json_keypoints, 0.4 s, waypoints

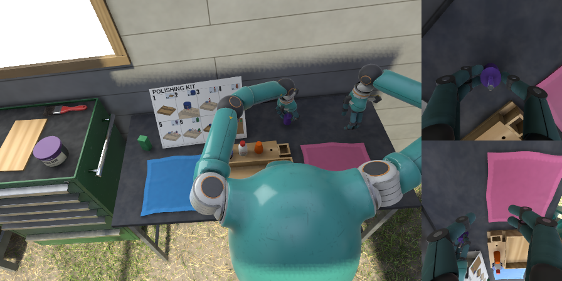R 411 -311 194, -1 7 -100, -100 0 1, 57, tips 0 -38 145, 12 37 146, -12 36 147. L 556 -114 73, 14 -16 -98, -71 -70 2, 29, tips 0 23 145, 12 -22 146, -12 -24 147. Base. Camera -321 149 1141, 59 8 -81, -2 -99 -12
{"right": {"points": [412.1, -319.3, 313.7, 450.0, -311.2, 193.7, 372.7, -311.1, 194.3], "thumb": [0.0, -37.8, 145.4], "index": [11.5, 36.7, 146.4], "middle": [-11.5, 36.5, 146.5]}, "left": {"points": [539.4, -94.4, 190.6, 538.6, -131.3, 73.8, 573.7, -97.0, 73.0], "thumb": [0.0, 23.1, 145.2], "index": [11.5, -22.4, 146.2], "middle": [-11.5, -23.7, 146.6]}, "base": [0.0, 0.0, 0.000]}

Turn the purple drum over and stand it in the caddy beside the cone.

{"right": {"points": [415.0, -306.1, 314.8, 454.0, -265.2, 201.7, 374.4, -265.3, 202.3], "thumb": [0.0, -38.9, 145.4], "index": [11.5, 38.0, 146.4], "middle": [-11.5, 37.8, 146.5]}, "left": {"points": [513.6, -43.2, 221.8, 521.9, -103.2, 116.9, 545.8, -79.9, 110.9], "thumb": [0.0, 14.5, 142.7], "index": [11.5, -15.9, 144.7], "middle": [-11.5, -17.6, 145.0]}}
